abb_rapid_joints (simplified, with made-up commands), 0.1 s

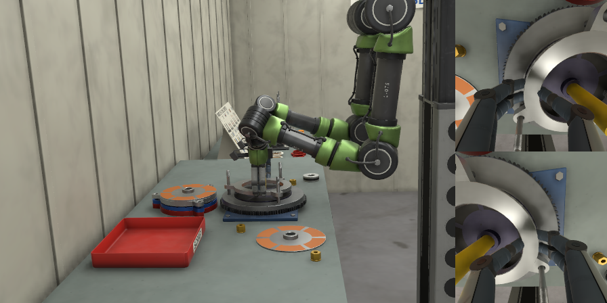R joints -9 -2 113 43 -99 112, 438 -78 71, 0 6 -100, 0 -100 -6, 16, tips 0 -18 144, 12 15 146, -12 15 146. L joints -9 -1 114 43 -100 112, 439 82 74, 0 -5 -100, 0 -100 5, 16, tips 0 18 143, 12 -15 145, -12 -15 145. Torso joints 673. Base. Camera 301 1611 519, 15 -97 -20, -99 -14 -6
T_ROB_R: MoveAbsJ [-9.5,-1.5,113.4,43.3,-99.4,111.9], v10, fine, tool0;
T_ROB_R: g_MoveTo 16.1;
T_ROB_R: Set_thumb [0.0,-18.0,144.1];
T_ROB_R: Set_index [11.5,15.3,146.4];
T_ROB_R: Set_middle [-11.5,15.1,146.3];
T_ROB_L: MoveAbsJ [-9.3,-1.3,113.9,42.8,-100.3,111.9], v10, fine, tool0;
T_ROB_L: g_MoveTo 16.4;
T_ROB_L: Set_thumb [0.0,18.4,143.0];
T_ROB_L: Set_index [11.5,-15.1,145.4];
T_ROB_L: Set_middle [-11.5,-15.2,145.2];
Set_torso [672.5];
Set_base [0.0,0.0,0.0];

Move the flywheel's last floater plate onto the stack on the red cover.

T_ROB_R: MoveAbsJ [-11.9,0.6,117.5,39.9,-104.0,117.0], v200, fine, tool0;
T_ROB_R: g_MoveTo 1.4;
T_ROB_R: Set_thumb [0.0,14.8,125.1];
T_ROB_R: Set_index [11.5,-12.7,133.1];
T_ROB_R: Set_middle [-11.5,-12.9,132.3];
T_ROB_L: MoveAbsJ [-11.9,1.1,118.2,39.5,-105.3,117.3], v200, fine, tool0;
T_ROB_L: g_MoveTo 1.6;
T_ROB_L: Set_thumb [0.0,-11.5,127.0];
T_ROB_L: Set_index [11.5,9.9,133.6];
T_ROB_L: Set_middle [-11.5,8.9,133.7];
Set_torso [673.4];
